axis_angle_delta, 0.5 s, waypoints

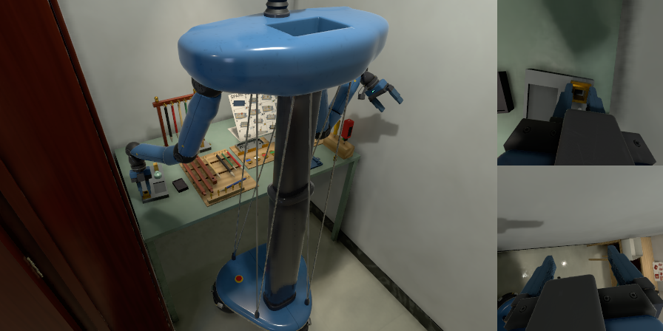R -2 -636 1222, -61 -47 -64, -71 -3 70, 94. L 404 479 853, -26 4 -96, 15 99 0, 27. Base. Camera -793 554 1851, 69 -38 -61, -49 -87 -1

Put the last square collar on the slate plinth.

right position: 0.0 -0.1 0.0
left position: 0.0 0.0 -0.2; rotation: 0.57 -0.31 0.76 0.5; gripper: 6.7
base: 0.0 0.0 0.0
